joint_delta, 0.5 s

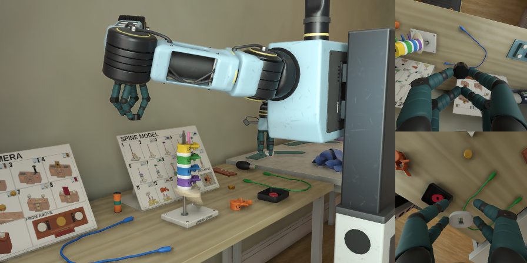R joints 54 78 -64 112 -101 82 -96, 420 -356 167, 2 1 -100, 62 -78 1, 41, tips 19 -29 131, 19 29 131, -19 31 131, -19 -31 132. L joints 107 68 -87 112 -81 102 145, 438 296 368, 8 2 -100, -19 98 0, 21, tips 19 18 130, 19 -19 130, -19 -5 126, -19 5 126. Torso joints 718. Base. Camera -386 934 466, 66 -73 -15, -74 -67 -1

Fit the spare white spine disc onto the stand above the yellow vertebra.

R631295500551520673562501t500500500i500500499m500490498r500510498 L501500501500501501500485t501480492i498531483m500515491r500485491 T499 B500500500
